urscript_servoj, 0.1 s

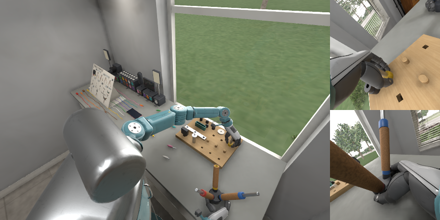R joints 57 15 -96 86 144 26 -11, 458 156 17, -3 93 -36, 100 3 0, 60, tips 15 9 124, 23 85 126, 6 84 125. L joints 71 52 -62 43 108 -61 -63, 595 467 42, 0 0 -100, -77 64 0, 21, tips 15 -27 125, 24 -63 126, 7 -64 125. Torso joints 275. Base. Camera 286 -167 863, -11 75 -65, 99 9 -6
servoj([0.9876, 0.2534, -1.6701, 1.5095, 2.5101, 0.4588, -0.1853]) # right
rq_move(95) # right
set_thumb([0.015, 0.009, 0.124]) # right
set_index([0.023, 0.085, 0.126]) # right
set_middle([0.006, 0.084, 0.125]) # right
servoj([1.2314, 0.9033, -1.0786, 0.7433, 1.8793, -1.0624, -1.1064]) # left
rq_move(198) # left
set_thumb([0.015, -0.027, 0.125]) # left
set_index([0.024, -0.063, 0.126]) # left
set_middle([0.007, -0.064, 0.125]) # left
set_torso([0.275])
set_base([0.000, 0.000, 0.0000])

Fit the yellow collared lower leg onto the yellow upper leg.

servoj([0.9902, 0.2549, -1.6712, 1.5136, 2.5140, 0.4611, -0.1866]) # right
rq_move(136) # right
set_thumb([0.016, 0.029, 0.122]) # right
set_index([0.023, 0.076, 0.126]) # right
set_middle([0.006, 0.074, 0.124]) # right
servoj([1.2491, 0.9202, -1.1076, 0.7667, 1.8944, -1.0599, -1.0910]) # left
rq_move(245) # left
set_thumb([0.018, -0.054, 0.115]) # left
set_index([0.022, -0.050, 0.121]) # left
set_middle([0.006, -0.053, 0.120]) # left
set_torso([0.274])
set_base([0.000, 0.000, 0.0001])
